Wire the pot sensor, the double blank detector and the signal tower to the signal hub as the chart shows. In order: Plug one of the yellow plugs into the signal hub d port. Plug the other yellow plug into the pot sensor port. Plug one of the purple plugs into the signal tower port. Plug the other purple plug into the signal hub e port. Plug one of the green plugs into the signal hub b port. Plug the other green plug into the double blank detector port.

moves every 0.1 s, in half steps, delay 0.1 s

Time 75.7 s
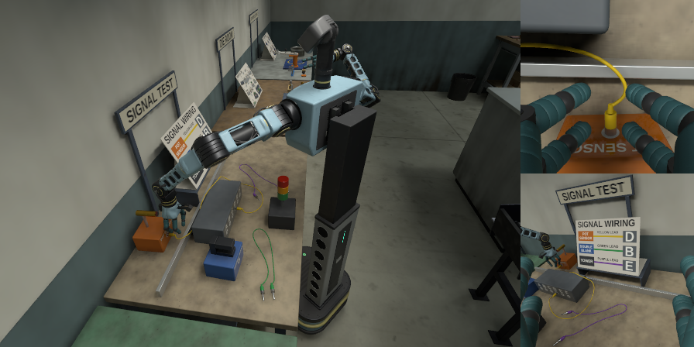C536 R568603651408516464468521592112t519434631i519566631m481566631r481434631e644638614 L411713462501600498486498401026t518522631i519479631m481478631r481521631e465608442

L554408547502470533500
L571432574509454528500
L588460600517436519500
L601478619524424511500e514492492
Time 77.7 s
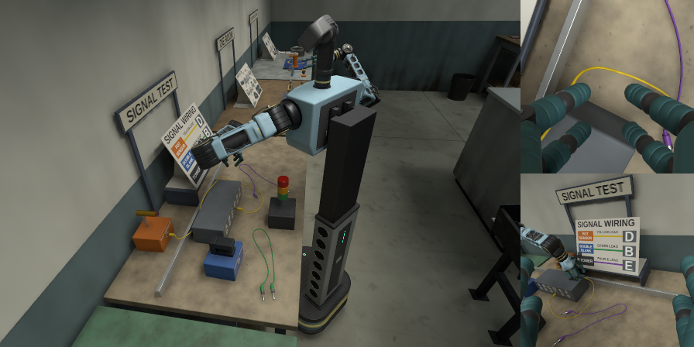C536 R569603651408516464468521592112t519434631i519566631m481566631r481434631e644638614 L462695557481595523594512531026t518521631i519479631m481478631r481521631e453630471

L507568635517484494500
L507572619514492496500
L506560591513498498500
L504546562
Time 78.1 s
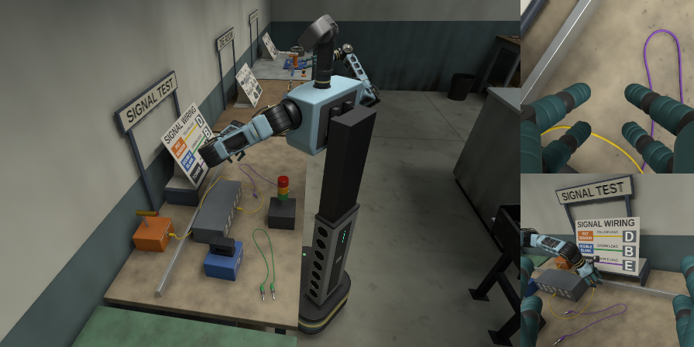C536 R569603652408516464468521592112t519434631i519566631m481566631r481434631e644638614 L463704579482594529590503544026t518521631i519479631m481478631r481521631e455641489

L501528535
hold
hold
L499502497
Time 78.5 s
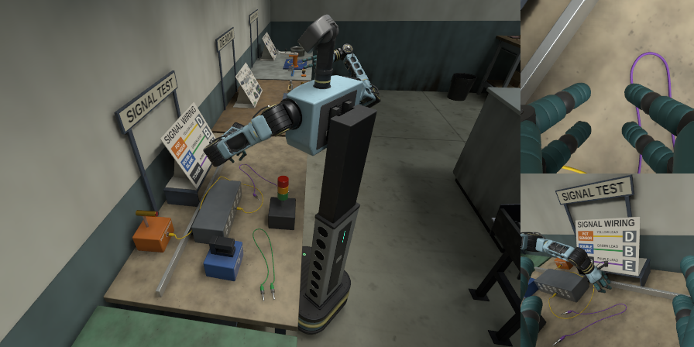C536 R569603652408516464468521592112t519434631i519566631m481566631r481434631e644638614 L463710588483593533590501544026t518521631i519479631m481478631r481521631e458645496

hold
hold
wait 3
L498498495
hold
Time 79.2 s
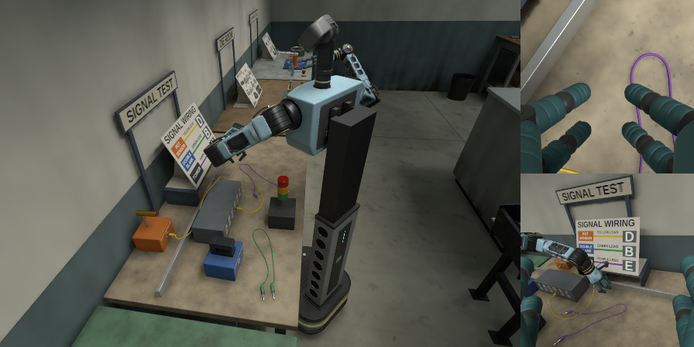C536 R569603652408516464468521592112t519434631i519566631m481566631r481434631e644638614 L463710588482593533590501544026t518521631i519479631m481478631r481521631e458645496

hold
hold
hold
B497496505
B492488513
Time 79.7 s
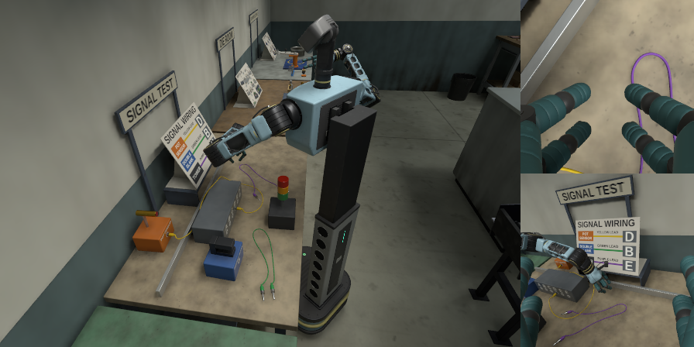C536 R569603652408516464468521592112t519434631i519566631m481566631r481434631e644638614 L463710588482593533590501544026t518521631i519479631m481478631r481521631e458645495

B486479524
B480471533
B475463542
B471456549
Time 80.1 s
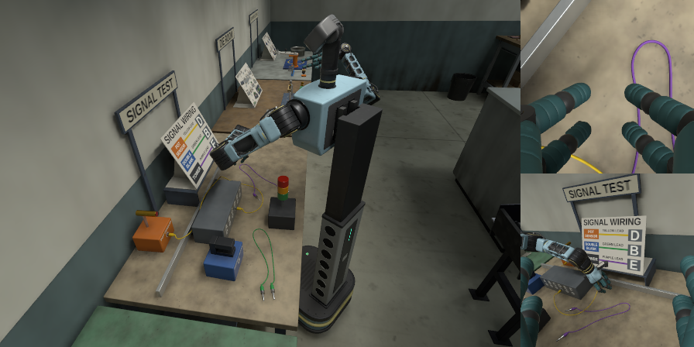C536 R568602652411517458462521590112t519434631i519566631m481566631r481434631e647639620 L468710582481593532587501550026t518521631i519479631m481478631r481521631e469645490

B468450556
B466446560
B465444563
L502500501 B465443564
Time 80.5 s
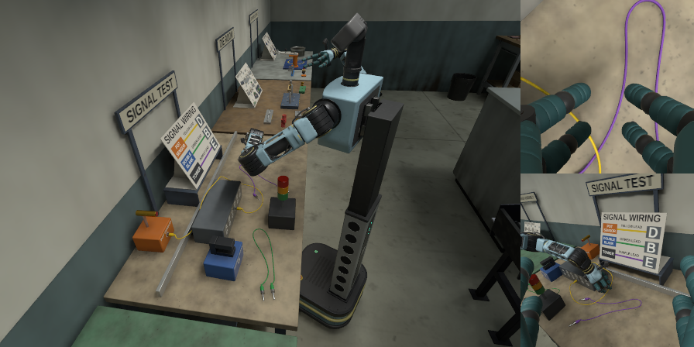C536 R572602656419516444448521583112t519434631i519566631m481566631r481434631e653638637 L483710570475593528577501563026t518521631i519479631m481478631r481521631e499645479

B465443564
B466445561
B468450556
B471455550
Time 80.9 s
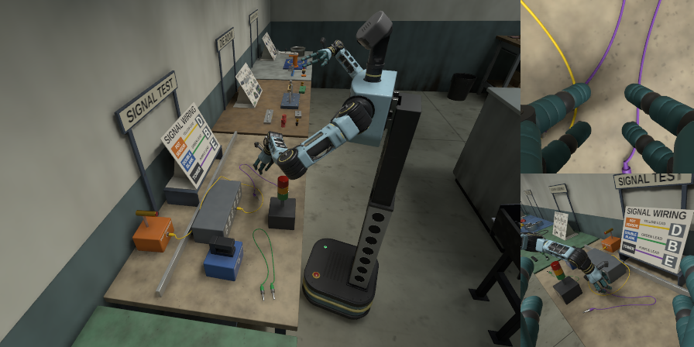C536 R573603661431516430433521571112t519434631i519566631m481566631r481434631e657638657 L503710559470593523564501577026t518521631i519479631m481478631r481521631e535645473

B475462543
B480469535
B485478526
B491487515
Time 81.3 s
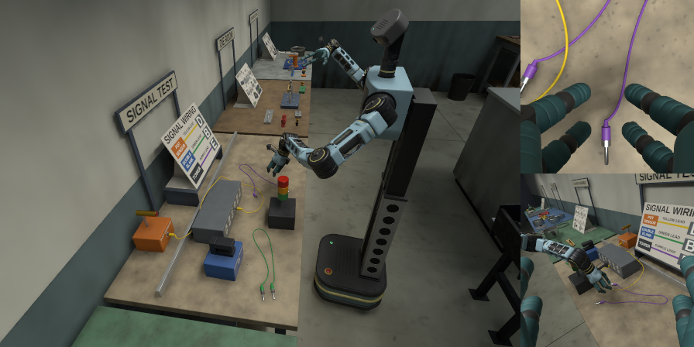C536 R574603664440516421424521562112t519434631i519566631m481566631r481434631e657638671 L517710555468593519553501585026t518521631i519479631m481478631r481521631e561645473

hold
hold
L496504495498500495500 B500500500
L497508498494500490500
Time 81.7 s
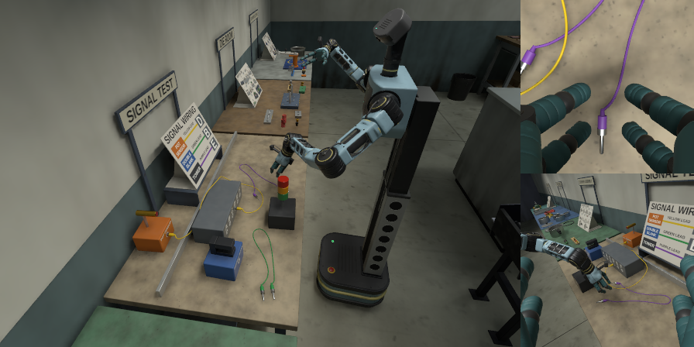C536 R574603665442516420423521560112t519434631i519566631m481566631r481434631e657638674 L520710553467593518551501586026t518521631i519479631m481478631r481521631e566645473

L497518501488500480500
L496530500483500472500
L491542495484500468500
L490546494484500471500
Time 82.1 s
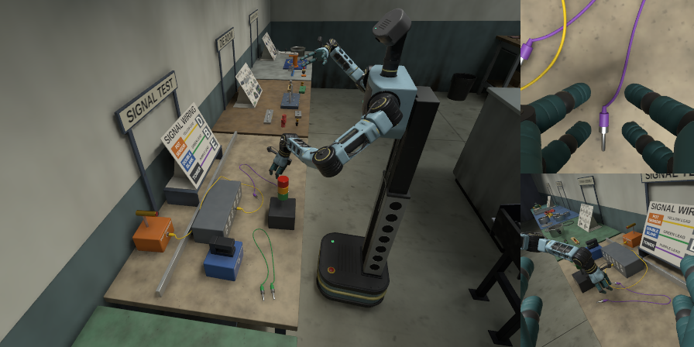C536 R574603665442516420423521560112t519434631i519566631m481566631r481434631e657639674 L519713553476596514551501586026t518521631i519479631m481478631r481521631e564645477

L494544494489500478500
L497534496
L502522497
hold
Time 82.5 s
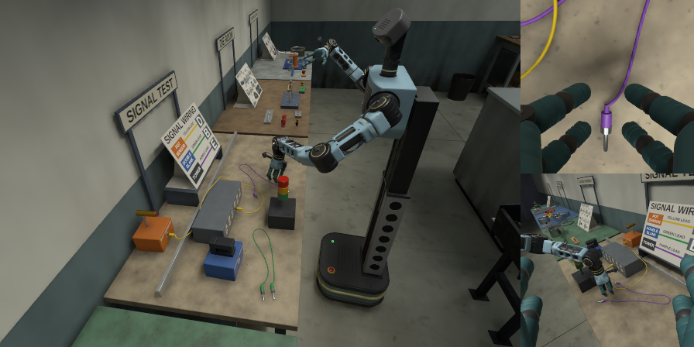C536 R573603665443516420423521560112t519434631i519566631m481566631r481434631e657638674 L518720553489599507551500586026t518521631i519479631m481478631r481521631e563647485

hold
hold
hold
L505510496
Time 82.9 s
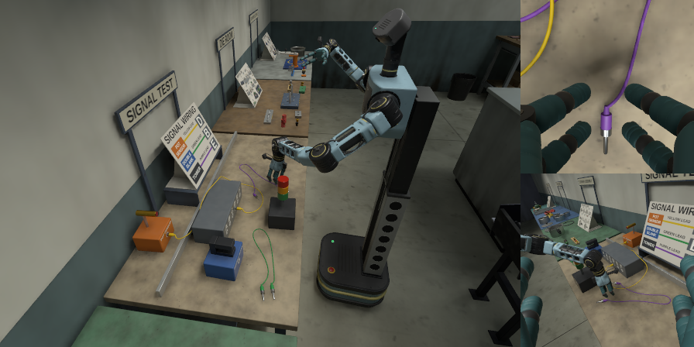C536 R574603665443516420423521560112t519434631i519566631m481566631r481434631e657638674 L518722553490599506551500586026t518521631i519479631m481478631r481521631e563647486

L511524492
L518540489500502500500
L521550487
L519552487
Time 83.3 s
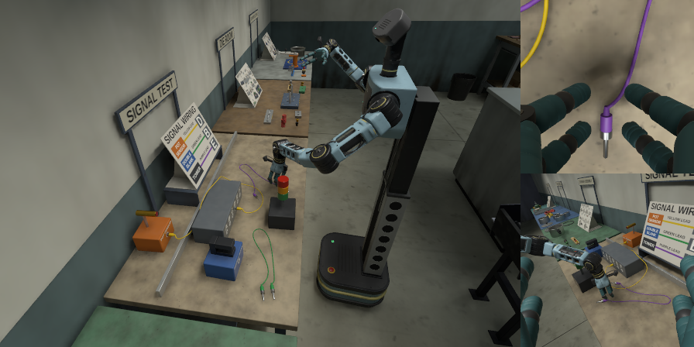C536 R574603665443516420423521560112t519434631i519566631m481566631r481434631e657638674 L520726552490599506552500586026t518521631i519479631m481478631r481521631e564648486

L516546488
L508534493
L506524494
L504514497
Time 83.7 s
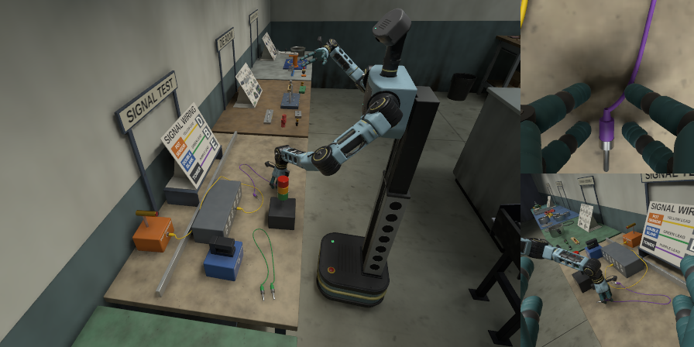C536 R574603665443516420423521560112t519434631i519566631m481566631r481434631e657638674 L522733551490599506552500585026t518521631i519479631m481478631r481521631e566651486

hold
hold
Lm500501500r500501500
hold
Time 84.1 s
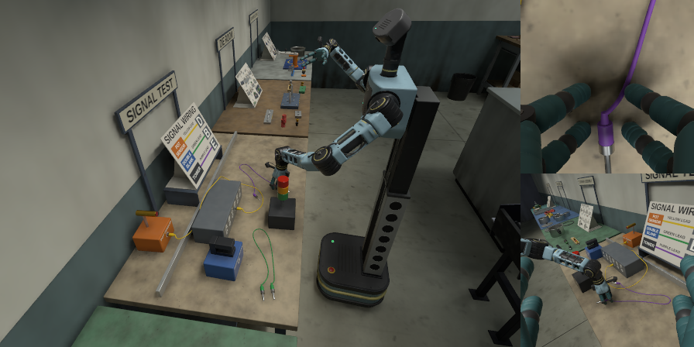C536 R574603665443516420423521560112t519434631i519566631m481566631r481434631e657638674 L522734551490599506552500585026t518521631i519479631m481478631r481520631e566652487

hold
hold
L504502493500490500500e498496499
L503502490500480500500e499498497
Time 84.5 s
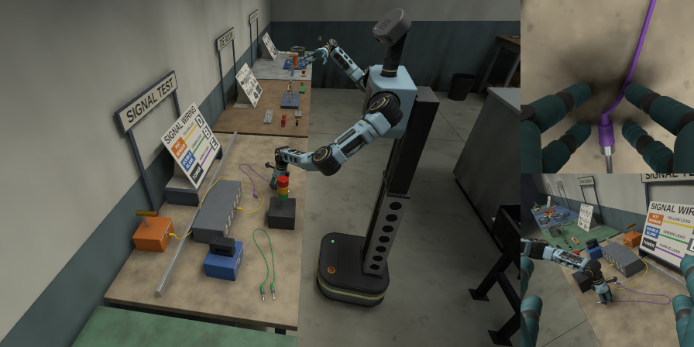C536 R574603665443516420423521560112t519434631i519566631m481566631r481434631e657638674 L522734551490599506552500586026t518521631i519479631m481478631r481521631e566652487

L503502490500480500500m500502500
Lm500501500
hold
hold
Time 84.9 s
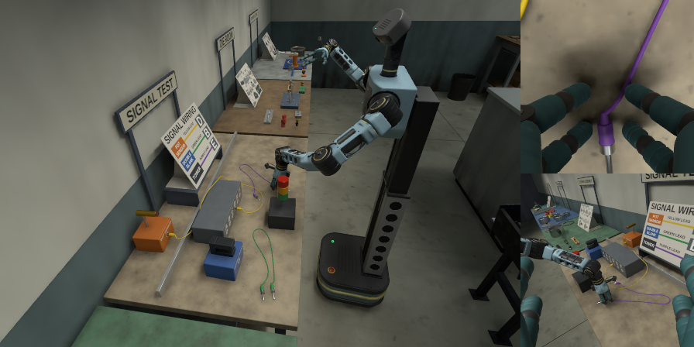C536 R574603665443516420423521560112t519434631i519566631m481566631r481434631e657638674 L522734550489599505544500590026t518521631i519479631m481480631r481521631e566651486

hold
Lt500495500i500505500m500505500r500496500
Lm500504500
Lt500495500m500504500r500495500
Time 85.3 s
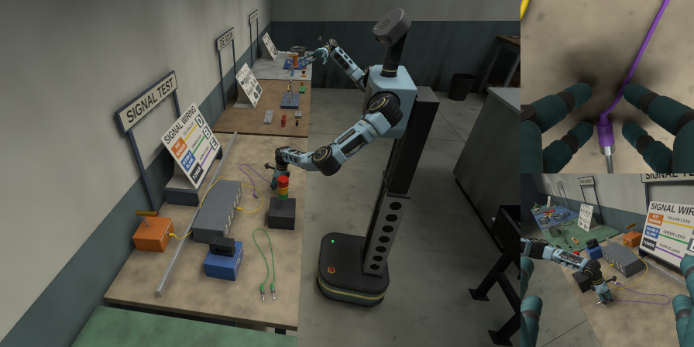C536 R574603665443516420423521560112t519434631i519566631m481566631r481434631e657638674 L522734550489599505543500590021t518519631i519481631m481481631r481520631e566651486

Lt500495500i500505500m500504500r500495500
Lt500495500i500505500m500504500r500495500
Lt500495500i500505500m500505500r500495500
Lt500495500i500505500m500505500r500495500
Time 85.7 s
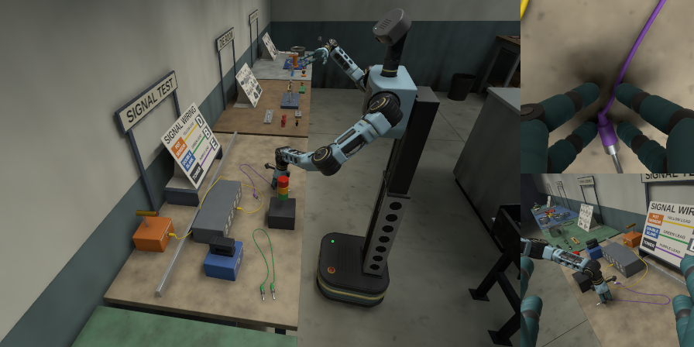C536 R574603665443516420423521560112t519434631i519566631m481566631r481434631e657638674 L522734550490599505543500590010t518513631i519487631m481485631r481516631e566651486

Lt500495500i500505500m500502500r500495500
Lt500495500i500505500m500499500r500500499
L502504497t500495500i500505500r500501500
Lt500494500i500505500r500501500
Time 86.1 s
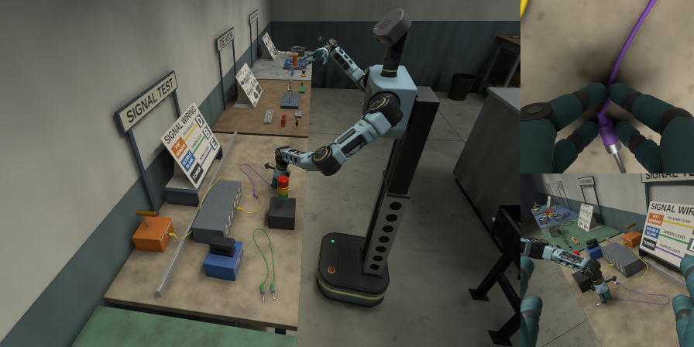C536 R574603665443516420423521560112t519434631i519566631m481566631r481434631e657638674 L522734550490599505543500590000t518508631i519492631m481485631r481514631e566651486

Lt500494499i500505500
Lt500494499i500506499
Lt500496498i500505498m500503499r500498499
Lt500490495i500513493m500511496r500489496
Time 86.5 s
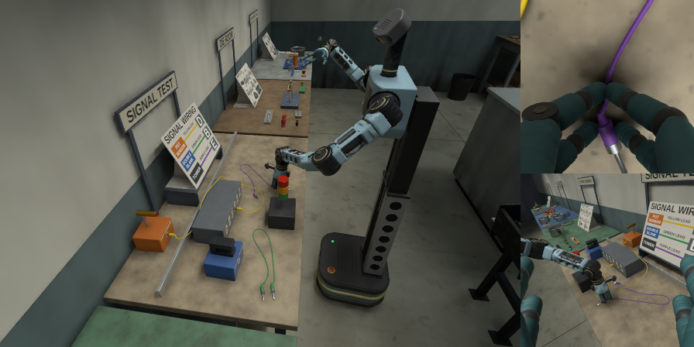C536 R574603665443516420423521560112t519434631i519566631m481566631r481434631e657638674 L522734550489599505543500590000t518505633i519493633m481485631r481514631e566651486

Lt500485492i500521488m500518492r500482492
Lt500483491i500524486m500521490r500479490
Lm500521491r500480491
hold
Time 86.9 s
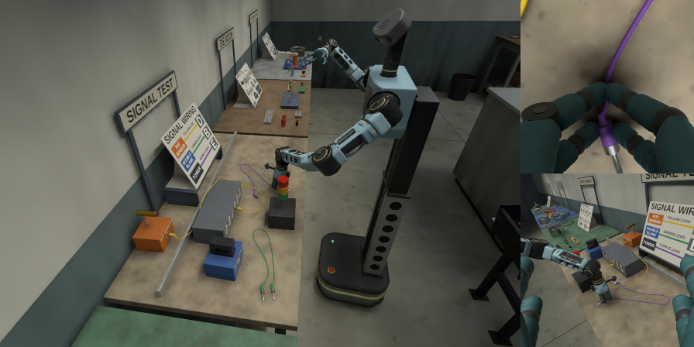C536 R574603665443516420423521560112t519434631i519566631m481566631r481434631e657638674 L522734550489599505543500590000t518504632i519494632m481487630r481512630e566651486

hold
hold
hold
L501500498
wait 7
Li500523487
Lt500489494i500517490m500516493r500486493
Lt500503498i500501496m500504498r500498498
Lt500514499i500488499m500495500r500508500
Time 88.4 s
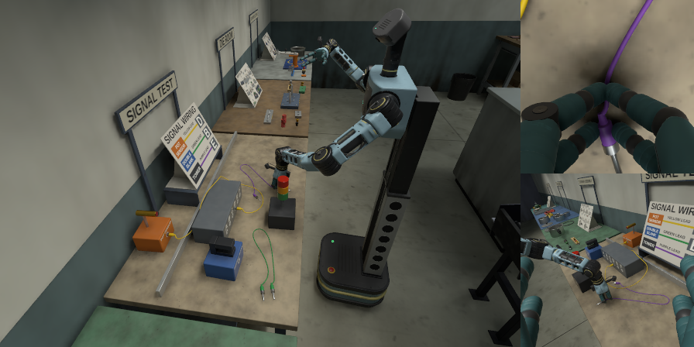C536 R574603665443516420423521560112t519434631i519566631m481566631r481434631e657638674 L522734550489599505543500590000t518505632i519494632m481486630r481511630e566651486

Lt500516500i500485500m500492501r500509501
Lt500513500m500491501r500509501
Lt500506500m500492501r500508501
Lt500501500m500493501
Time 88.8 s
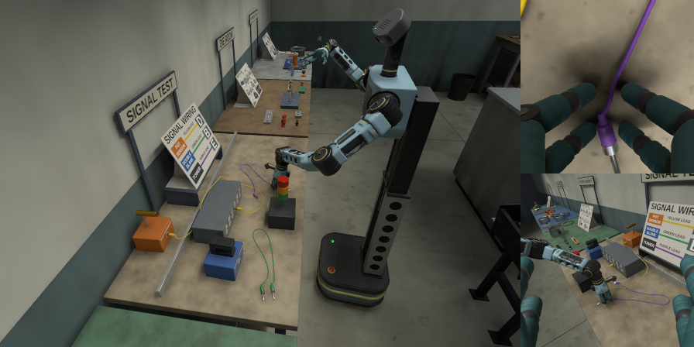C536 R574603665443516420423521560112t519434631i519566631m481566631r481434631e657638674 L522734550489599505543500590022t518520631i519482631m481482630r481518630e566651486

Li500499500r500505501
hold
hold
Lm500498501r500502501
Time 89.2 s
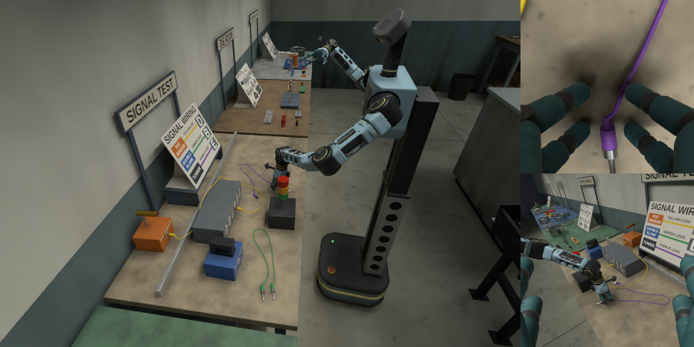C536 R574603665443516420423521560112t519434631i519566631m481566631r481434631e657638674 L522734550489599505543500590026t518521631i519479631m481477631r481523631e566651486

hold
Lm500499501r500501501
hold
Lm500500501
